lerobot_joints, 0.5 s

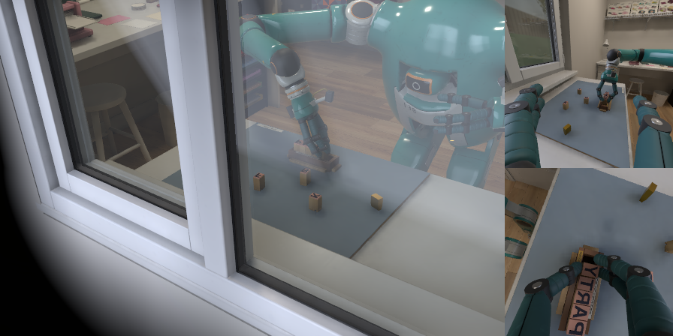R joints 94 77 -58 115 104 -65 40, 484 -120 818, 2 50 -87, 95 26 17, 18, tips 0 -18 146, 12 15 146, -12 19 147. L joints 38 62 14 122 -57 50 -133, 481 168 989, 33 -94 -7, -95 -32 -2, 126, tips 0 75 145, 12 -74 147, -12 -74 147. Torso joints 329. Camera 1596 551 1521, -67 -55 -50, -61 79 -5
{"right_j1.pos": 93.7, "right_j2.pos": 76.5, "right_j3.pos": -57.7, "right_j4.pos": 114.9, "right_j5.pos": 104.1, "right_j6.pos": -64.8, "right_j7.pos": 39.6, "right_grip.pos": 14, "right_thumb_x.pos": 0.0, "right_thumb_y.pos": -17.8, "right_thumb_z.pos": 145.7, "right_index_x.pos": 11.5, "right_index_y.pos": 15.2, "right_index_z.pos": 146.2, "right_middle_x.pos": -11.5, "right_middle_y.pos": 18.5, "right_middle_z.pos": 146.8, "left_j1.pos": 37.8, "left_j2.pos": 61.9, "left_j3.pos": 14.4, "left_j4.pos": 121.5, "left_j5.pos": -57.4, "left_j6.pos": 49.9, "left_j7.pos": -132.9, "left_grip.pos": 100, "left_thumb_x.pos": 0.0, "left_thumb_y.pos": 75.2, "left_thumb_z.pos": 145.4, "left_index_x.pos": 11.5, "left_index_y.pos": -74.1, "left_index_z.pos": 146.5, "left_middle_x.pos": -11.5, "left_middle_y.pos": -74.1, "left_middle_z.pos": 146.5, "t1.pos": 329.4}

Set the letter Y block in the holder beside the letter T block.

{"right_j1.pos": 93.2, "right_j2.pos": 76.9, "right_j3.pos": -57.8, "right_j4.pos": 115.0, "right_j5.pos": 104.0, "right_j6.pos": -64.5, "right_j7.pos": 39.3, "right_grip.pos": 11, "right_thumb_x.pos": 0.0, "right_thumb_y.pos": -15.2, "right_thumb_z.pos": 144.3, "right_index_x.pos": 11.5, "right_index_y.pos": 15.8, "right_index_z.pos": 145.3, "right_middle_x.pos": -11.5, "right_middle_y.pos": 15.7, "right_middle_z.pos": 145.7, "left_j1.pos": 37.9, "left_j2.pos": 61.9, "left_j3.pos": 14.3, "left_j4.pos": 121.5, "left_j5.pos": -57.4, "left_j6.pos": 49.9, "left_j7.pos": -132.8, "left_grip.pos": 100, "left_thumb_x.pos": 0.0, "left_thumb_y.pos": 71.2, "left_thumb_z.pos": 145.4, "left_index_x.pos": 11.5, "left_index_y.pos": -70.1, "left_index_z.pos": 146.5, "left_middle_x.pos": -11.5, "left_middle_y.pos": -70.1, "left_middle_z.pos": 146.5, "t1.pos": 329.4}
